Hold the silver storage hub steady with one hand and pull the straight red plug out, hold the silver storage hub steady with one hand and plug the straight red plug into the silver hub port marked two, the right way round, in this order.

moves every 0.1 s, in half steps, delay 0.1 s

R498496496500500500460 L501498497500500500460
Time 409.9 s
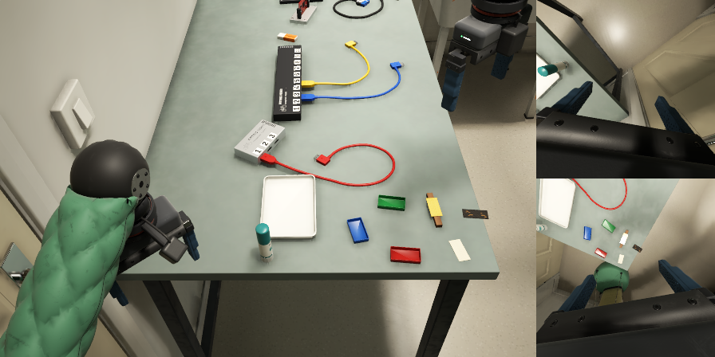C546 R570615403500600500581500559110e693588393 L445647345500600500419500441110e414638232

R490500502501498502460 L528506509503494492460e501496513
R473506512504498505460 L570518526507484482460e496486519
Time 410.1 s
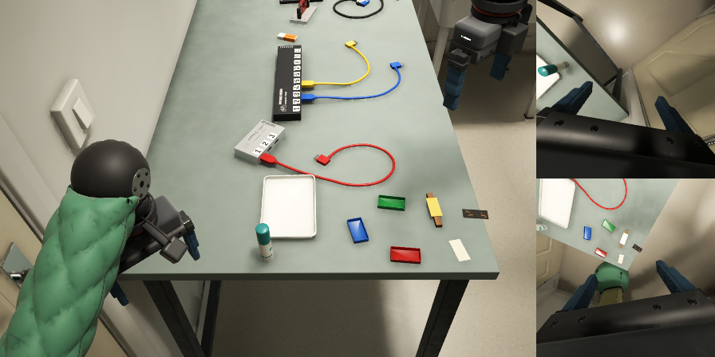C546 R570615403500600500581500559091e693588393 L446647346500600500419500441110e414638232

R451516524508496508464 L600524543512476473460e492476527
R430526535510494509500 L609522552513474470460e505494535
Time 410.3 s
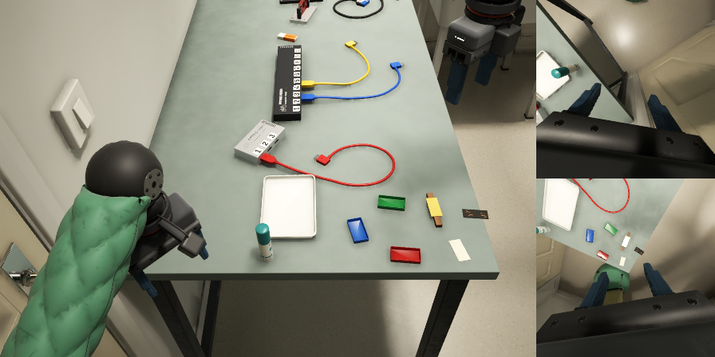C546 R567617404498600502580501560051e692589394 L454649349508600503424508436072e413636233

R500496496500500500500 L497498499500500500460
L502506499499500498460
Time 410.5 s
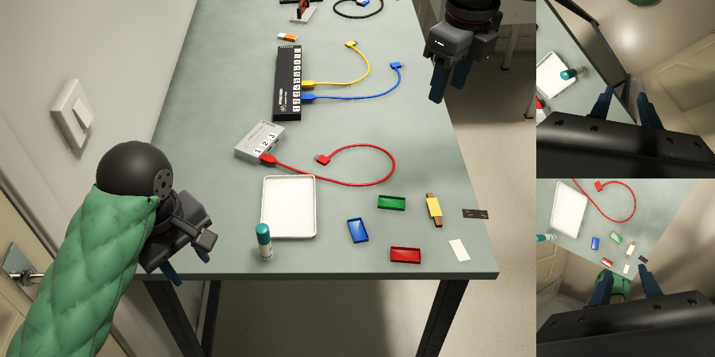C546 R560620408495600504579501561044e686592396 L456649350509600504425509435032e413635234

L504502498502500499476
R498498495 L498506501499500498500
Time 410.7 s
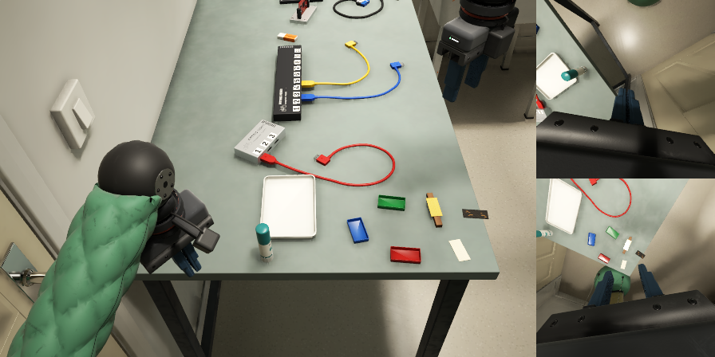C546 R566617405497600502580501560044e690590394 L456649350509600504425509435000e413635234

hold
R504496498 L502496499500500500500
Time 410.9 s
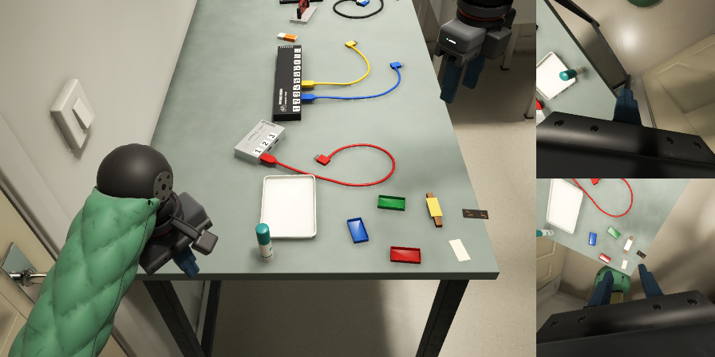C546 R565617405497600502580501560044e689590395 L456651350510599504425510435000e413636234

Le511514510
R500496496 Le526538515
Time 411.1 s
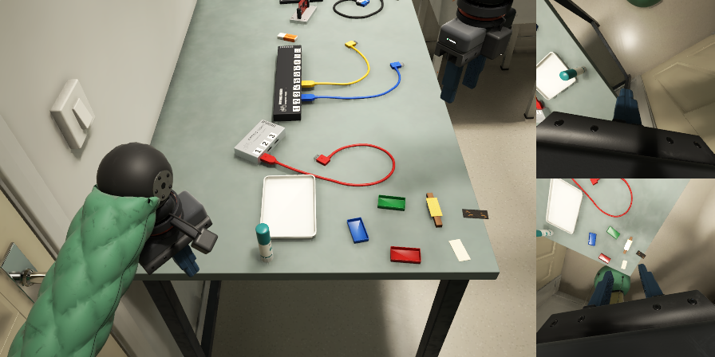C546 R566617405497600502580501560044e690590394 L456650350509599504425510435000e413636234

Le539554518
R498496496 Le544558520
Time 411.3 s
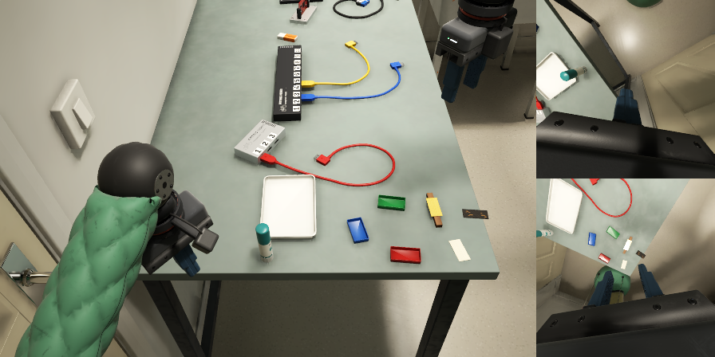C546 R566617405497600502580501560044e690590394 L456650350510599504425510435000e415639235

Le541548519
hold
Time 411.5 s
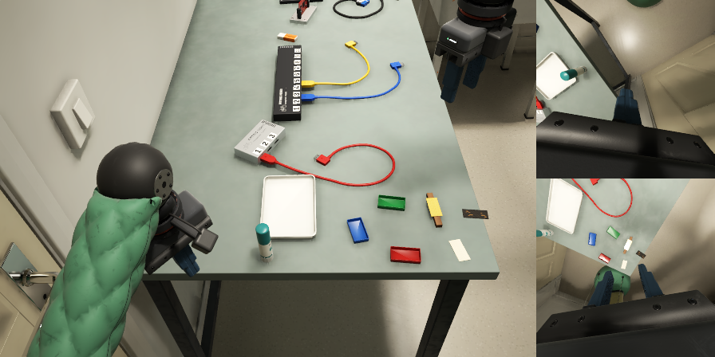C546 R566617405497600502580501560044e690590394 L456650350510599504425510435000e419645236

hold
hold
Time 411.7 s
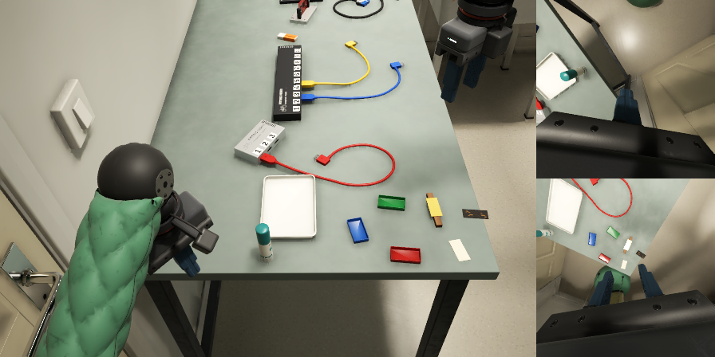C546 R566617405497600502580501560044e690590394 L456650350509599504425510435000e422648237

R481504506503498503500 L539504520506490489500e498492514
R458512519507496506500 L579510544512478477500e490480522
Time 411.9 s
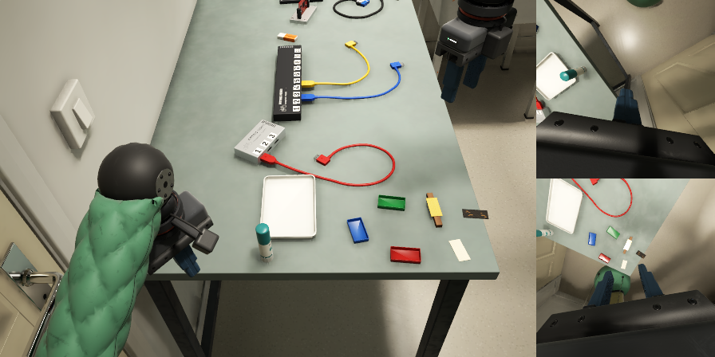C546 R565617405497600502580501560044e690590394 L457650350510599504425510434000e422648237

R435524531509494509500 L596512563516472473500e491476530
R422530541511494510500 L591510571516472473500e515502539
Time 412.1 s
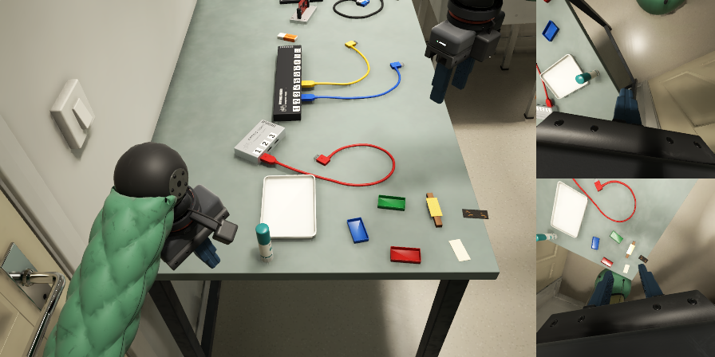C546 R558620409493600506578502562044e684593397 L469652358520597512435522427000e420645240

R416532542512492512500 L581504580517472475500e542530549
R415534540515492513500 L570500589517470475500e556544556
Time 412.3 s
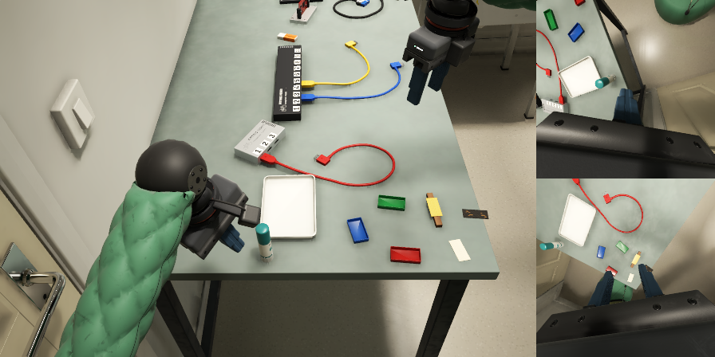C546 R552623413491599508577502563044e681595398 L475653364525595517442529424000e422645242

R413534541515492513500 L556492602518468477500
R416536542515492513500 L538490610514468478500
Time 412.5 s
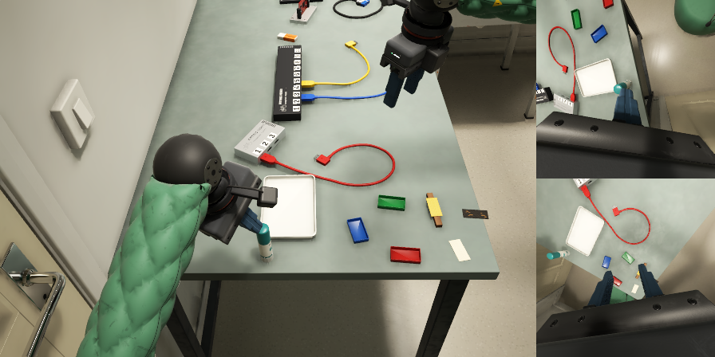C546 R543627417486598512575503566044e675598400 L482653374531592526454538420000e427649247

R414538543513490514500 L520488618513468481500e569532577
R416542542513490514500 L503492621512468482500e572528578
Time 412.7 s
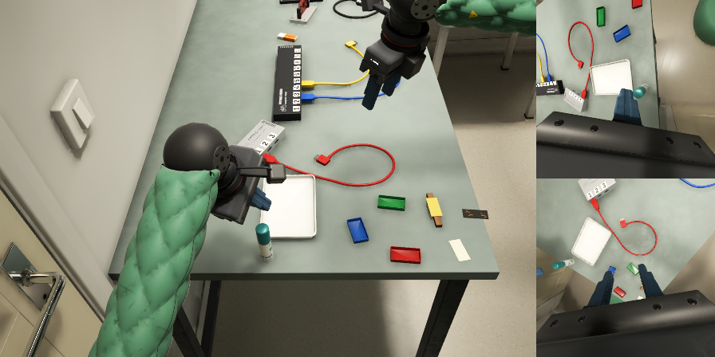C546 R534631422481597516573503568044e670601401 L485652385534588533466545417000e432652253

R418544541515492513500 L492498620509470481500
R420546538515492513500 L484504617506472480500
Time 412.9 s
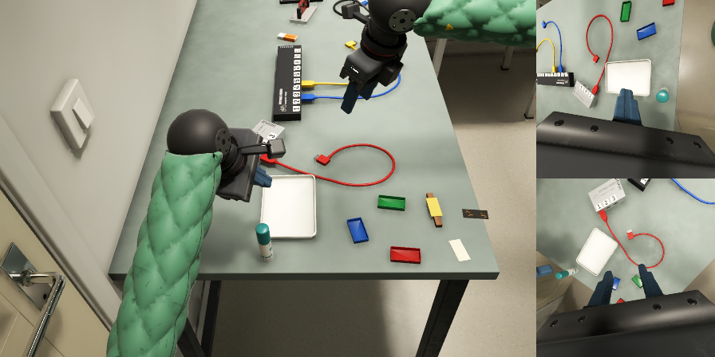C546 R526636426476595519571504571044e664604402 L485652398536584540478549416000e439655261

R420548538515492515500 L479510616504472479500
R422550537515492515500 L476514614504472479500
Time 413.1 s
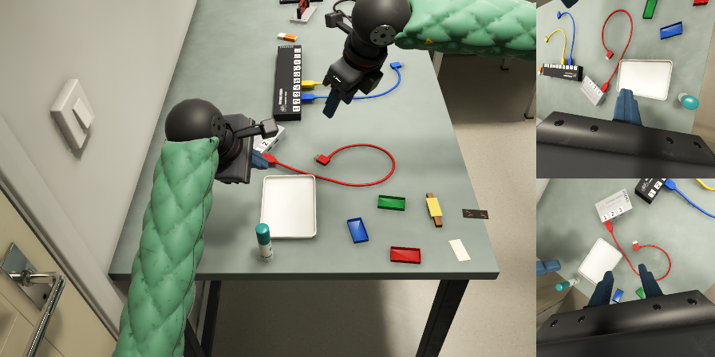C546 R518641431471593523568503573044e658607403 L483653410538581544490552415000e444656268

R426554535513492514500 L475520612503472477500
R430558533513490514500 L476528609502472475500
